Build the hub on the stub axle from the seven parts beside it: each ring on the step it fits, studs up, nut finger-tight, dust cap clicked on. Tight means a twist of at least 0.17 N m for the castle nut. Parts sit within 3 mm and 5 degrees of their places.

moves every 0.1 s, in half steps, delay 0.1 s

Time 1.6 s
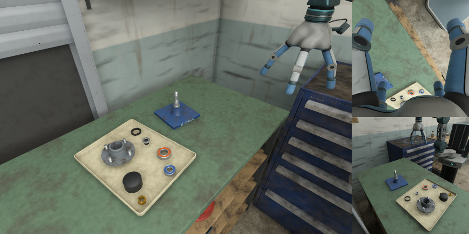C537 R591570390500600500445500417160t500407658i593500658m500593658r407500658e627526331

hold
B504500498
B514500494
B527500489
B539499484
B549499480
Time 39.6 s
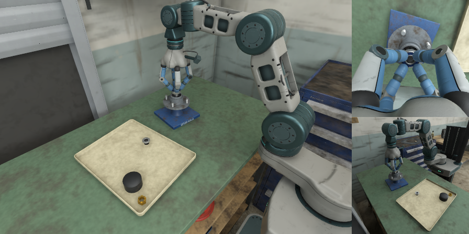C537 R497598428500600500401500486020t500480656i519500656m500520656r480500656e552535381

R500510500
R500510500
R500510500
R502510501
R500512500
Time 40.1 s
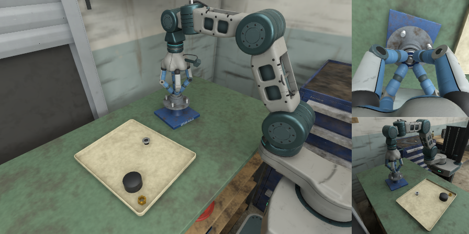C537 R497601428500600500401500486020t500480656i519500656m500520656r480500656e552535381

R500510500
R500510500
R500510500
hold
R500504500
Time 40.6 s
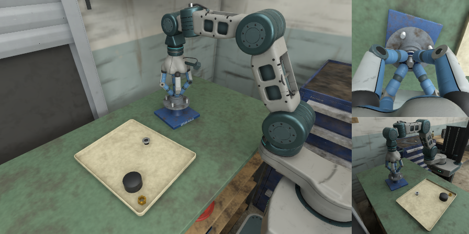C537 R497604428500600500401500486020t500480656i519500656m500520656r480500656e552535381

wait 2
R500502500t500521487i467500477m500467477r533500477
R500500500t500512494i480500489m500480489r520500489
Rt500499500i498500499m500498499r502500499
Rt500495502i505500501m500505501r496500501
Ri506500501r495500501
Rt500495502i507500502m500506502r494500502
R500498500t500498501i502500501m500502501r498500501
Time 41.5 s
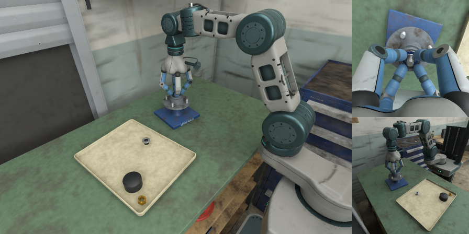C537 R497603428500600500401500486028t500477657i524500657m500524657r477500657e552535381

R501476498t500503499i493500498m500493498r507500498
R498454495t500509497i484500494m500485494r515500494
R487454480t500512495i481500491m500481491r519500491
R475472460t500497501i505500502m500505502r495500502
R459500436
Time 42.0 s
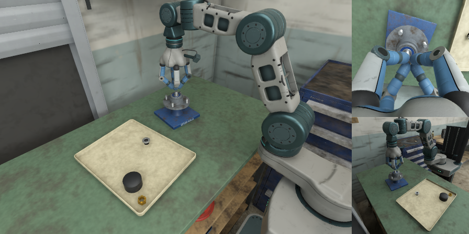C537 R495595424500600500401500486009t500485654i512500653m500513653r488500652e551534378

R450522420
R446540414
R448546415t500499501
R449550417
R451554418
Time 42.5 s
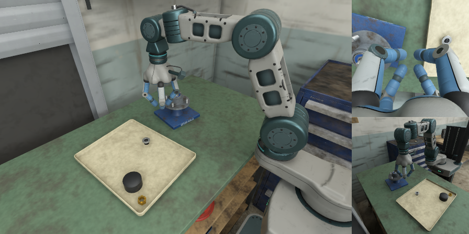C537 R481605402500600500401500486027t500477657i522500657m500523657r478500657e545534369

R451556418
R453552423
R461544437
R471532454
R486516477
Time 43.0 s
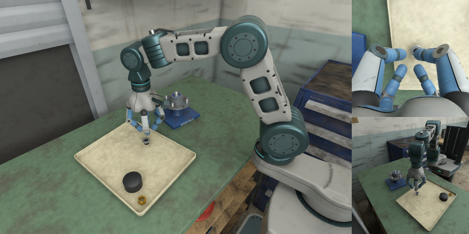C537 R470618384500600500401500486027t500477658i522500657m500523657r478500657e536536362

R497504492
R500500500
hold
R499504502
R501522503
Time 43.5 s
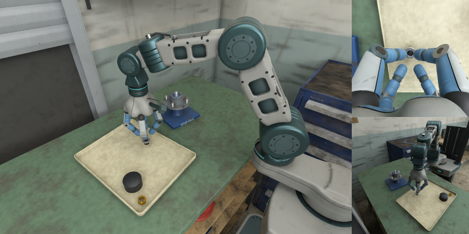C537 R469619382500600500401500486027t500477658i523500657m500523657r478500657e536536361

R501540503
R500540500
R500530500
hold
R500504500
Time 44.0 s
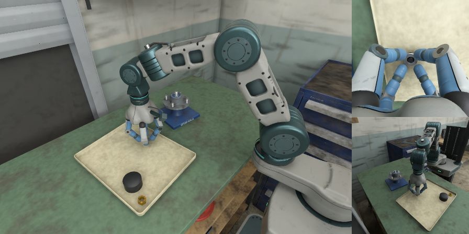C537 R469627383500600500401500486027t500477658i523500657m500523657r478500657e534537362

hold
hold
Rt500505500i496500500m500496500r504500500
hold
Rt500505500i495500500m500496500r504500500
Rt500505498i493500497m500493497r507500497
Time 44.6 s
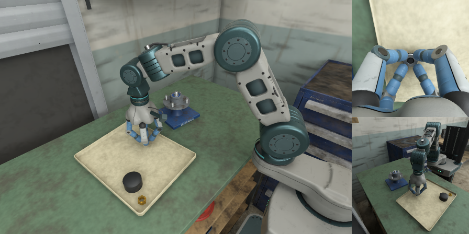C537 R469627383500600500401500486022t500480658i520500658m500521658r480500658e534537362

Rt500505497i493500496m500492496
R500502500
Rt500504498i494500498m500495498r505500498
Rt500504499i495500499m500495499r504500499
Rt500504499i494500498m500494498r506500498
Ri493500497m500493497r507500497
Rt500504498i492500496m500492496r508500496
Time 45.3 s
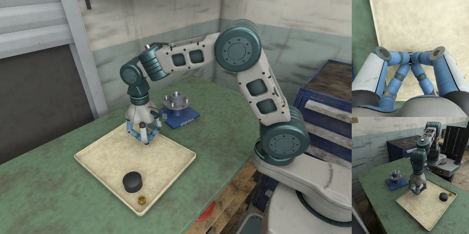C537 R469626383500600500401500486010t500486656i515500656m500515656r485500656e534537362

R503492503t500505497i491500495m500491495r509500495
R505468509t500506497i490500495m500490495r510500495
R514442523t500507497i488500494m500488494r511500494
R528430543t500508496i487500493m500487493r513500493
R537432562i486500492m500486492r514500492
R545438572t500509495i485500491m500485491r515500491
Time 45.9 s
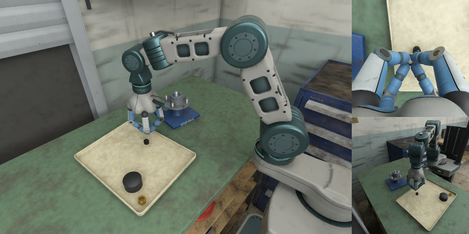C537 R473614389500600500401500486010t500486656i515500656m500515656r485500655e541534365

R547442575
R548448580t500511494i483500490m500483490r517500490
R549454582i482500489m500482489r518500489
R551458583t500512493i481500488m500481488r519500488
R552464581t500513493i480500488m500480488r520500488
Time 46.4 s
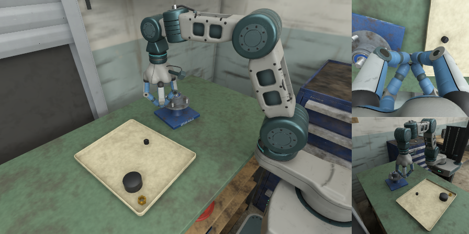C537 R486600410500600500401500486010t500486656i515500656m500515655r485500655e548533373

R550472580t500513492i479500487m500479487r521500487
R542486568t500514492i478500486m500478486r522500486
R530506549t500515491i477500485m500477485r523500485
R517514526i476500484m500476484r524500484
R506508511t500516490i475500483m500475483r525500483
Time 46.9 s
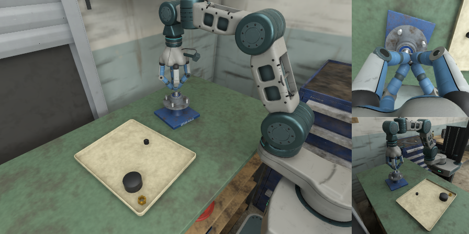C537 R497596427500600500401500486010t500486656i515500656m500515655r485500655e552535381

Rt500517489i474500482m500474482r526500482
Rt500518489i473500481m500473481r527500481
Ri472500480m500472480r528500480
Rt500519488i471500479m500471479r529500479
Rt500520488i470500479m500470479r530500479
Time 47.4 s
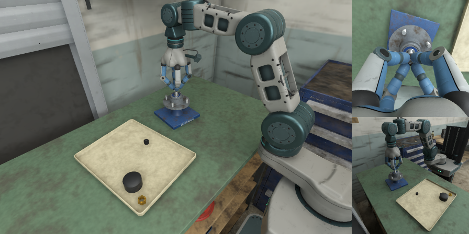C537 R497597428500600500401500486010t500486655i515500656m500515655r485500655e552535381

R500504500t500520487i469500478m500469478r531500478
R500508500t500521486i468500476m500468476r532500476
R500510500
R501510498t500522485i466500474m500466474r534500474
R503510499
R500510500
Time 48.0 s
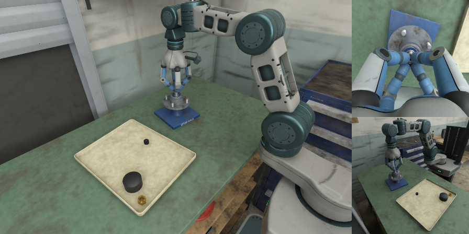C537 R498599428500600500401500486010t500486655i514500656m500515655r485500655e552535381

R500510500
R500512500
R500512500
R500510500
R500510500
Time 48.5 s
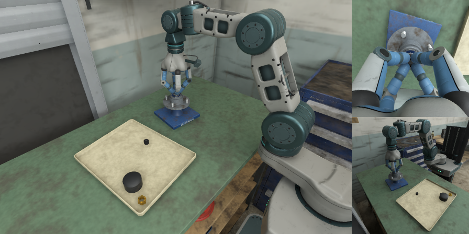C537 R498602428500600500401500486010t500486655i514500656m500515655r485500655e552535381

R500512500
hold
R500506500
hold
hold
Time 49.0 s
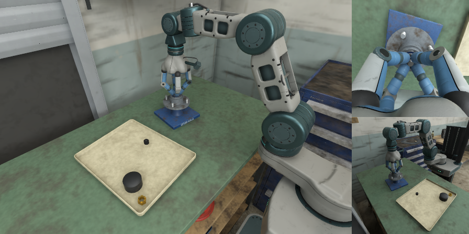C537 R498603428500600500401500486010t500486655i515500656m500515656r485500655e552535381

R500502500t500521487i468500477m500468477r531500477
R500500500t500511494i481500489m500481489r519500489
Rt500499500i498500499m500498499r502500499
Rt500495502i505500502m500504502r496500502
Rt500494502m500505502r495500502
Rt500495502i506500502m500505502r494500502
R500496500500498500500t500502500i499500501m500499501r500500501
R501476498500494500500t500510495i485500493m500486493r514500493
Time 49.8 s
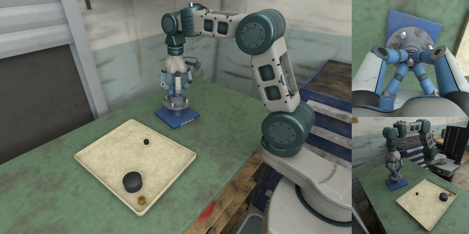C537 R498603428500600500401500485019t500481657i519500658m500519657r481500657e552535381

R499454491500490500500t500511494i483500491m500483491r517500491
R492454467500482500500t500509496i485500492m500485492r516500492
R486468438500474500500t500498501i499500500m500499500r500500501
R480486415500472500500t500506497i486500492m500486492r513500493
R478500399500472500500t500515490i474500482m500474482r525500482
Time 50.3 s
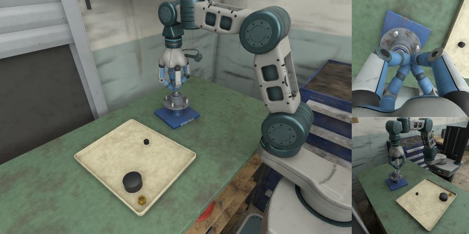C537 R495594416500600500405500468004t500488654i510500654m500511654r489500654e554532374

R476508393500472500500t500512493i480500487m500479487r520500487
R476512393499472497500t500504498i489500494m500489494r510500494
R476516393499472497500t500498501i499500499m500498499r501500499
R475520395500472500500t500495503i504500502m500504502r495500502
R478522394500472500500m500503501
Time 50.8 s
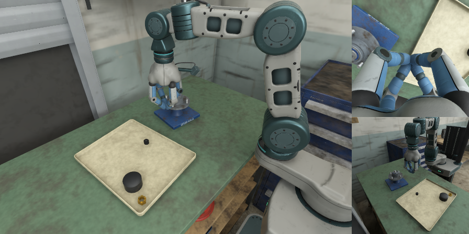C537 R488598388500600501417501444007t500486655i511500655m500512655r488500654e555528361

R478522394498472499500
R475524395497472501500t500506497i490500494m500490494r509500495
R477524396497472501500t500514492i480500487m500479487r520500487
R477524396500472500500t500515491i477500485m500476485r523500485
R477526396500472500500t500507496i487500492m500486492r513500493
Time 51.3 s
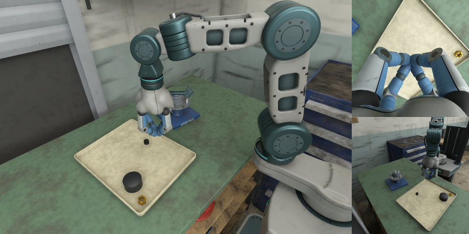C537 R482604359500600500434500425002t500489654i509500653m500510654r491500653e553528352

R477526396500472500500t500500499i496500497m500495497r504500498
R477526396498472499500t500494502i505500502m500504501r495500502
R476526398498472499500t500495502m500504501r495500502
R479526403499472502500t500497502
R483520420499472502500t500508496i488500493m500487493r511500493
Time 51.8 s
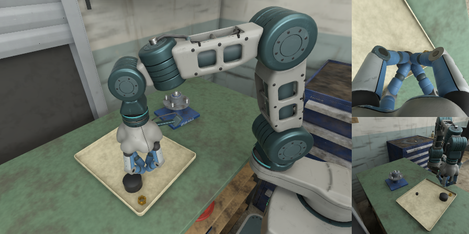C537 R475611332500600500456500410012t500483656i513500655m500514655r486500655e545529342

R488514439500472500500t500518489i474500482m500473482r526500482
R491506468t500522485i468500475m500467475r532500475
R497502490497494501500t500514492i477500484m500476483r522500485
Rt500508496i485500490m500484490r514500491
Rt500502500i494500496m500492496r505500497
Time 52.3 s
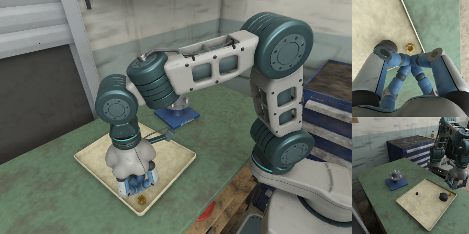C537 R473613324500600500468500405002t500489653i508500653m500510653r491500652e542530339

Rt500496502i503500501m500501500r497500501
Rt500494503i506500503m500505502r493500503
Ri505500502
Rt500499500i500500499m500499499r499500500
R500502500500502500500t500511494i484500491m500484491r516500491
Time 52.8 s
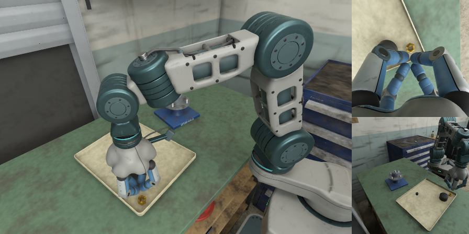C537 R473613324500600499468499405012t500483656i514500655m500515655r485500655e542530339

R500508500500508500500t500515491i478500486m500478486r522500486
R500516500500510500500t500508496i488500493m500487493r513500493
R502518501t500501500i496500498m500495498r503500498
R502518501500502500500t500495503i505500503m500504502r494500503
R502518501i505500503m500504502
